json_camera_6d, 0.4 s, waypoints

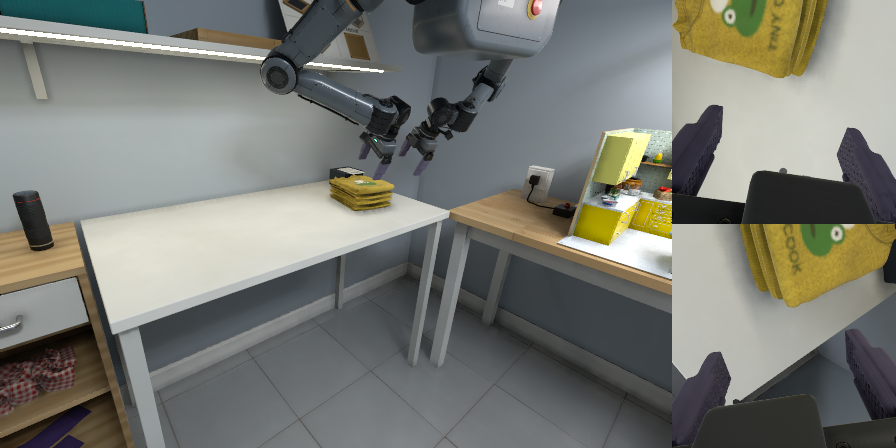R 268 -223 1187, -29 64 71, -41 -76 51, 94. L 114 -195 1101, -28 63 72, 41 76 -50, 94. Base. Camera 417, 5 -93 -38
{"right": {"position": [0.268, -0.223, 1.187], "rotation": [-0.864, 0.144, -0.483, -0.410, -0.758, 0.507], "gripper": 0.094}, "left": {"position": [0.114, -0.195, 1.101], "rotation": [0.866, -0.156, 0.475, 0.413, 0.758, -0.504], "gripper": 0.094}, "base": [0.000, 0.000, 0.000]}

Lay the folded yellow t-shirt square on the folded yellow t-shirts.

{"right": {"position": [0.272, -0.222, 1.183], "rotation": [-0.864, 0.149, -0.481, -0.409, -0.764, 0.498], "gripper": 0.094}, "left": {"position": [0.116, -0.194, 1.096], "rotation": [0.864, -0.156, 0.479, 0.413, 0.763, -0.496], "gripper": 0.094}, "base": [0.000, 0.000, 0.000]}
